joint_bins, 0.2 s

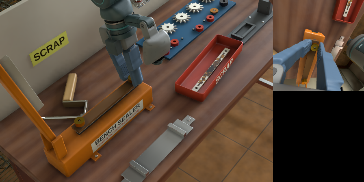R joints -22 42 85 -1 65 -92, 564 217 93, -18 -9 -98, -89 -40 20, 22. Torso joints 243. Base. Camera -109 459 740, 68 -24 -69, -41 -91 -8

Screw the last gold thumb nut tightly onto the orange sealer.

129 127 129 132 127 145 32 128 128 128 128
